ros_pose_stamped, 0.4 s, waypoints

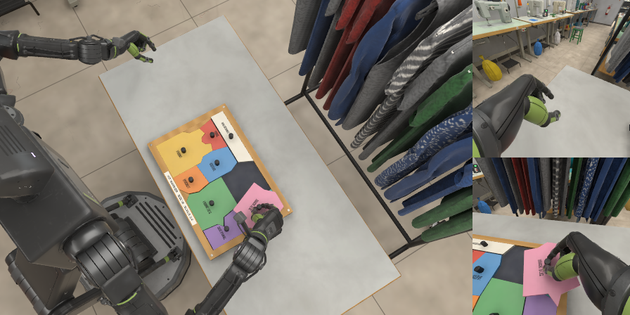R 437 -337 89, 18 57 -80, 95 -31 -1, 4, tips 16 32 125, 16 58 126, 7 44 65, -10 42 58, -22 41 52. L 519 291 119, 40 -50 -77, -78 -62 0, 17, tips 15 -24 125, 15 -69 126, 7 -43 74, -10 -40 66, -21 -39 60. Base. Camera 212 -477 1336, 21 24 -95, 74 -67 0
right_pose: {position: {x: 0.4368, y: -0.3367, z: 0.0894}, orientation: {x: -0.770, y: -0.555, z: -0.252, w: 0.187}}
right_gripper: {position: 0.0043}
right_thumb: {thumb_x: 0.0159, thumb_y: 0.0319, thumb_z: 0.1247}
right_index: {index_x: 0.0157, index_y: 0.0585, index_z: 0.1256}
right_middle: {middle_x: 0.0066, middle_y: 0.0439, middle_z: 0.0651}
right_ring: {ring_x: -0.0098, ring_y: 0.0421, ring_z: 0.0577}
right_little: {little_x: -0.0219, little_y: 0.0405, little_z: 0.0524}
left_pose: {position: {x: 0.5187, y: 0.2912, z: 0.1194}, orientation: {x: 0.847, y: -0.408, z: 0.307, w: 0.147}}
left_gripper: {position: 0.0166}
left_thumb: {thumb_x: 0.0149, thumb_y: -0.0244, thumb_z: 0.1245}
left_index: {index_x: 0.0151, index_y: -0.0687, index_z: 0.1257}
left_middle: {middle_x: 0.0066, middle_y: -0.0433, middle_z: 0.0740}
left_ring: {ring_x: -0.0099, ring_y: -0.0405, ring_z: 0.0662}
left_little: {little_x: -0.0210, little_y: -0.0395, little_z: 0.0599}
base: {forward: 0.0000, left: 0.0000, turn_left: 0.000}

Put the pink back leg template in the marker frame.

right_pose: {position: {x: 0.4535, y: -0.2978, z: 0.0907}, orientation: {x: -0.628, y: -0.713, z: -0.205, w: 0.236}}
right_gripper: {position: 0.0000}
right_thumb: {thumb_x: 0.0170, thumb_y: 0.0390, thumb_z: 0.1231}
right_index: {index_x: 0.0164, index_y: 0.0519, index_z: 0.1233}
right_middle: {middle_x: 0.0065, middle_y: 0.0439, middle_z: 0.0649}
right_ring: {ring_x: -0.0099, ring_y: 0.0422, ring_z: 0.0575}
right_little: {little_x: -0.0216, little_y: 0.0405, little_z: 0.0523}
left_pose: {position: {x: 0.5189, y: 0.2911, z: 0.1192}, orientation: {x: 0.847, y: -0.408, z: 0.307, w: 0.148}}
left_thumb: {thumb_x: 0.0150, thumb_y: -0.0239, thumb_z: 0.1245}
left_index: {index_x: 0.0150, index_y: -0.0688, index_z: 0.1257}
left_middle: {middle_x: 0.0066, middle_y: -0.0432, middle_z: 0.0739}
left_ring: {ring_x: -0.0099, ring_y: -0.0406, ring_z: 0.0661}
left_little: {little_x: -0.0213, little_y: -0.0395, little_z: 0.0598}
base: {forward: 0.0000, left: -0.0002, turn_left: 0.000}
